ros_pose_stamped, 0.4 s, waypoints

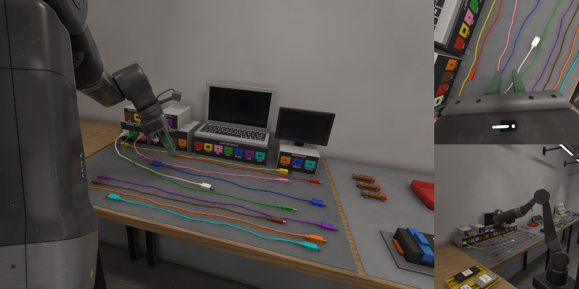R 512 215 84, 30 -31 -90, -73 -69 -1, 24. Base. Camera 27 -227 392, 79 46 -40, 53 -85 6
pose: {position: {x: 0.5122, y: 0.2147, z: 0.0837}, orientation: {x: 0.896, y: -0.387, z: 0.203, w: 0.084}}
gripper: {position: 0.0237}
base: {forward: 0.0000, left: 0.0000, turn_left: 0.000}

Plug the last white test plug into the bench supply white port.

pose: {position: {x: 0.5092, y: 0.1044, z: 0.0733}, orientation: {x: 0.777, y: -0.590, z: 0.175, w: 0.134}}
base: {forward: 0.0001, left: 0.0000, turn_left: 0.000}
